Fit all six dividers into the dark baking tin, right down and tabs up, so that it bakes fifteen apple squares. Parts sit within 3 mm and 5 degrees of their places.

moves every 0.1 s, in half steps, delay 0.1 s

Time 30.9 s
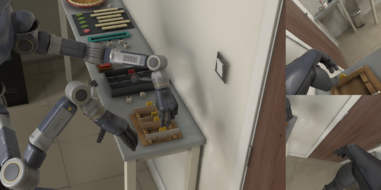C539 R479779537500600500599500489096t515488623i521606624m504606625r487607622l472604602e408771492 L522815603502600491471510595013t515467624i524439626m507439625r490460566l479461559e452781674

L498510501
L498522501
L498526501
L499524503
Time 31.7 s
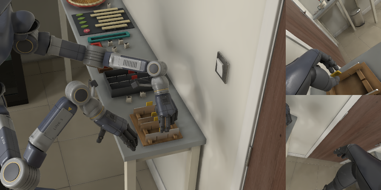C539 R479779537500600500599500489096t515488623i521606624m504606625r487607622l472604602e408771492 L522823603502600491471510595013t515467624i524439626m507439625r490460566l479461559e451785673

hold
Lt500496500i500506499m500504500
hold
Lt500496500i500505500m500504500
Lt500496500i500504500m500505500
Li500504500
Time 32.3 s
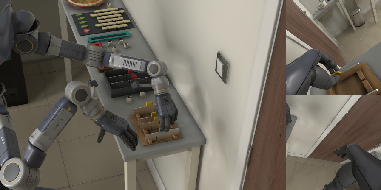C539 R479779537500600500599500489096t515488623i521606624m504606625r487607622l472604602e408771492 L522823603502600491471510595004t515464624i524445625m507444625r490460566l479461559e451785673

Lt500501500i500501500m500505500
Lt501495498i499502499m499501499
Lt502486495i498506497m499504497r500499498l500500498
Lt502477491i498509496m499507495r500500497
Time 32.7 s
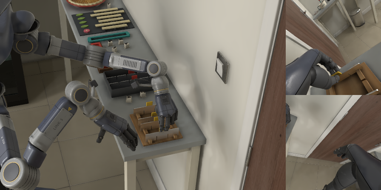C539 R479779537500600500599500489096t515488623i521606624m504606625r487607622l472604602e408771492 L522823603503600491471510595002t515463624i524446625m506446625r490460566l479461559e451785673

Lt502478491i498510496m499509495l501500497
Lr500500497
Lr500500497l501499498
Li497511496m500510495l500500498
